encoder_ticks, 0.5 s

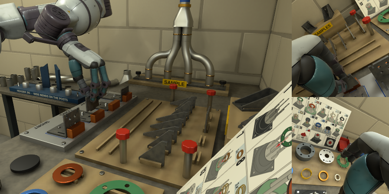R joints 136 34 -72 100 71 -97 62, 773 -60 322, 0 0 -100, 100 -1 0, 119, tips 21 -14 152, 30 130 154, 6 130 155. L joints -6 107 39 137 51 -75 92, 624 352 84, 12 4 -99, -91 -39 -13, 0, tips 21 -47 153, 30 -66 154, 6 -67 154. Torso joints 323. Base. Camera 1165 32 295, -66 68 -33, 71 70 2
3601,2437,1230,3191,2852,941,2759,119,21,-14,152,30,130,154,6,130,155,1974,3269,2488,3604,2632,1199,3090,0,21,-47,153,30,-66,154,6,-67,154,323,0,0,2048

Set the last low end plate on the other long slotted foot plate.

3601,2437,1229,3191,2851,942,2759,119,21,-14,152,30,130,154,6,130,155,1953,3276,2477,3595,2616,1216,3102,0,24,-71,143,29,-50,148,6,-61,151,323,0,0,2048
